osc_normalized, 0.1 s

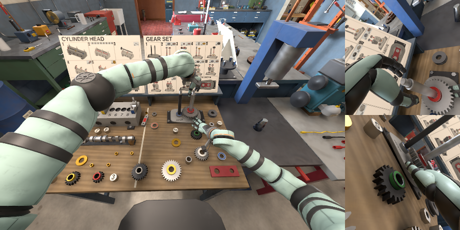R 499 -174 -7, 27 -4 -96, 90 36 24, 24, tips 46 87 63, 22 119 84, 4 129 86. L 611 -120 191, 0 0 -100, -76 64 0, 51, tips 13 -7 104, 20 -71 105, 6 -71 105. Base. Head -1 41. Camera 142 -4 549, 66 -2 -75, -2 -100 0

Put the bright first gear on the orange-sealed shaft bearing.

[-0.021, -0.007, 0.007, 0.000, 0.000, 0.000, 0.37, 0.000, 0.000, 0.000, -0.005, -0.001, -0.007, 0.000, 0.000, 0.000, 0.000, 0.000, 0.000, 0.000, 0.000, 0.000, -0.27, 0.000, 0.000, 0.000, 0.000, 0.000, 0.000, 0.000, 0.000, 0.000, 0.000, 0.000, 0.000, 0.000, 0.000]
